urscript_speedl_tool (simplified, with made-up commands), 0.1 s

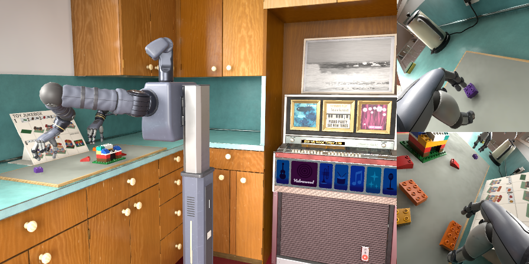R -624 344 2153, 0 100 0, -32 0 -95, 85, tips 15 -3 124, 24 97 126, 6 97 125, -10 40 66, -22 39 60. L -714 332 1628, 1 100 0, 82 -1 57, 52, tips 15 -13 124, 24 -81 125, 6 -81 125, -10 -40 66, -21 -39 59. Base. Camera 413, 0 13 99, 100 1 0

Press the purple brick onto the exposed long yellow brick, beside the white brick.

right: speedl(in_tool([0.000, 0.000, 0.000, 0.00, 0.00, 0.00]), a=5)
right: rq_move(30)
right: set_thumb([0.000, 0.000, 0.000])
right: set_index([0.000, 0.000, 0.000])
right: set_middle([0.000, 0.000, 0.000])
right: set_ring([0.000, 0.000, 0.000])
right: set_little([0.000, 0.000, 0.000])
left: speedl(in_tool([0.003, -0.115, 0.037, 0.00, 0.02, -0.45]), a=5)
left: rq_move(115)
left: set_thumb([0.000, 0.000, 0.000])
left: set_index([0.000, 0.000, 0.000])
left: set_middle([0.000, 0.000, 0.000])
left: set_ring([0.000, 0.000, 0.000])
left: set_little([0.000, 0.000, 0.000])
set_base([0.000, 0.000, 0.00])
